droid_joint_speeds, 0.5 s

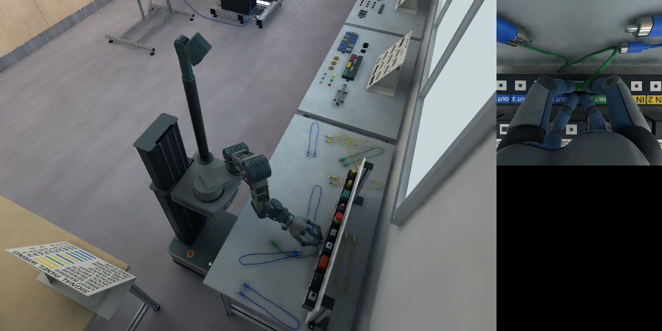R joints -54 94 44 130 -48 -39 -101, 635 3 77, 89 0 -45, 31 71 63, 15, tips 0 -20 157, 21 0 157, 0 14 155, -14 0 155. Torso joints 576. Base. Camera 589 -611 1385, -27 53 -81, 90 44 -1

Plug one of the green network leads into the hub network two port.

[0.00, 0.02, 0.02, -0.01, -0.02, 0.00, -0.03, 1.00, 0.000, 0.010, -0.006, -0.015, 0.000, -0.010, 0.000, -0.012, -0.007, 0.013, 0.000, -0.007, 0.000, 0.000, 0.000, 0.000]
